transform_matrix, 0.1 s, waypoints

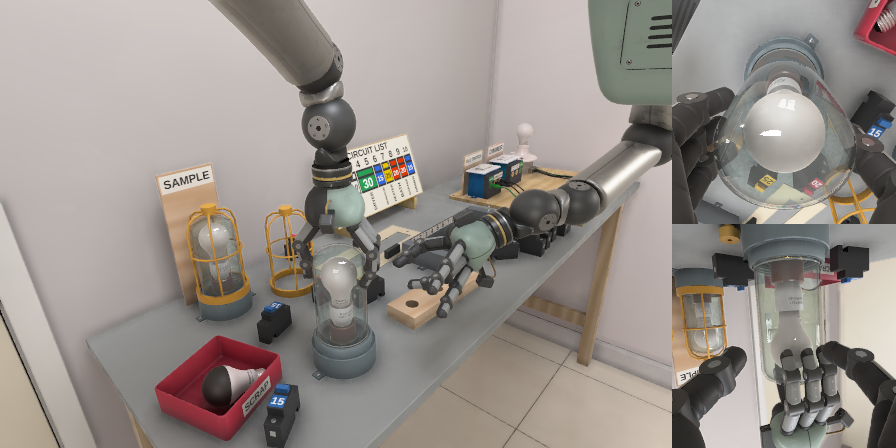R 346 116 150, 61 71 -34, -76 65 -1, 57, tips 0 -38 145, 23 100 131, 0 36 146, -23 99 132. L 420 213 174, 0 0 -100, 88 48 0, 81, tips 0 51 145, 23 -43 146, 0 -49 146, -23 -43 146. Base. Camera 34 656 494, 61 -70 -38, -77 -63 -6
right matrix: -0.210 -0.763 0.612 0.346 -0.267 0.647 0.714 0.116 -0.940 -0.013 -0.340 0.150; gripper: 0.057; thumb: 0.000 -0.038 0.145; index: 0.023 0.100 0.131; middle: 0.000 0.036 0.146; ring: -0.023 0.099 0.132
left matrix: -0.481 0.877 0.001 0.420 0.877 0.481 0.001 0.213 0.000 0.002 -1.000 0.174; gripper: 0.081; thumb: 0.000 0.051 0.145; index: 0.023 -0.043 0.146; middle: 0.000 -0.049 0.146; ring: -0.023 -0.043 0.146
base: 0.000 0.000 0.000

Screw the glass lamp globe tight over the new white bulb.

right matrix: -0.213 -0.759 0.616 0.345 -0.267 0.651 0.710 0.116 -0.940 -0.013 -0.341 0.149; thumb: 0.000 -0.039 0.145; index: 0.023 0.103 0.128; middle: 0.000 0.037 0.146; ring: -0.023 0.103 0.128
left matrix: 0.184 0.983 0.009 0.421 0.983 -0.184 -0.001 0.213 0.000 0.009 -1.000 0.174; gripper: 0.067; thumb: 0.000 0.030 0.144; index: 0.023 -0.032 0.146; middle: 0.000 -0.034 0.146; ring: -0.023 -0.034 0.146
